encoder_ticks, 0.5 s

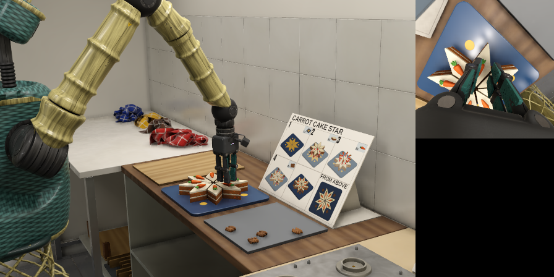R joints 148 9 4 114 -17 -35 84, 676 -246 90, 0 0 -100, -95 -31 0, 23. Torso joints 591. Base. Camera -271 -1744 677, 49 84 -25, 86 -51 -4
3730,2151,2089,3346,1858,1652,3003,23,591,0,0,2048

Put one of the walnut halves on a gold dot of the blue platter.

3792,2231,1997,3407,1798,1664,2946,44,590,0,0,2048
